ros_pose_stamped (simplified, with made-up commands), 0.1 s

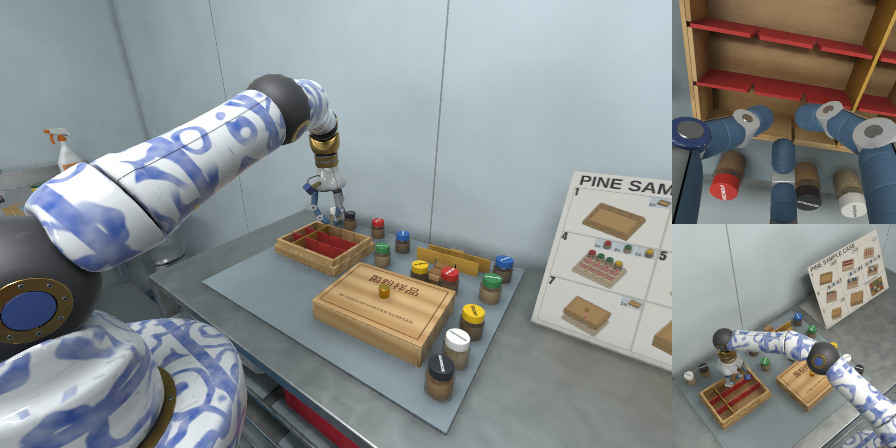R 665 203 955, 5 -2 -100, 35 94 0, 20, tips 0 -17 146, 16 9 147, -16 9 147. Base. Camera 69 -336 1282, 69 61 -39, 65 -76 -5
pose: {position: {x: 0.6650, y: 0.2028, z: 0.9551}, orientation: {x: 0.179, y: 0.984, z: -0.006, w: 0.025}}
gripper: {position: 0.0198}
thumb: {thumb_x: 0.0000, thumb_y: -0.0174, thumb_z: 0.1464}
index: {index_x: 0.0157, index_y: 0.0088, index_z: 0.1468}
middle: {middle_x: -0.0161, middle_y: 0.0088, middle_z: 0.1468}
base: {forward: 0.0000, left: 0.0000, turn_left: 0.000}

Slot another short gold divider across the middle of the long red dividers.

pose: {position: {x: 0.6776, y: 0.1625, z: 0.9550}, orientation: {x: 0.256, y: 0.966, z: 0.001, w: 0.034}}
gripper: {position: 0.0187}
thumb: {thumb_x: 0.0000, thumb_y: -0.0179, thumb_z: 0.1464}
index: {index_x: 0.0155, index_y: 0.0088, index_z: 0.1469}
middle: {middle_x: -0.0157, middle_y: 0.0086, middle_z: 0.1466}
